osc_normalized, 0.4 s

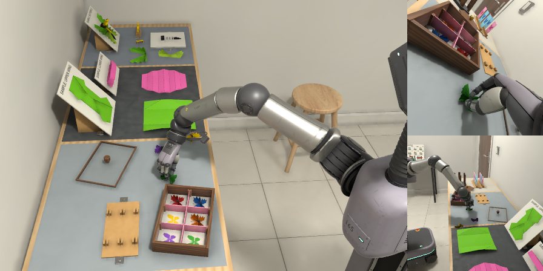R 443 -501 18, 2 1 -100, 82 57 2, 1, tips 13 30 104, 13 50 105, 6 37 61, -8 34 54. Base. Camera 727 462 982, -30 -72 -62, -93 36 3

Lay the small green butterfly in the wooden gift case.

[0.001, 0.003, 0.223, 0.000, 0.000, 0.000, 1.00, 0.000, 0.000, 0.000, 0.000, 0.000, 0.000, 0.000, 0.000, 0.000, 0.000, 0.000, 0.000, 0.000, 0.000, 0.000]
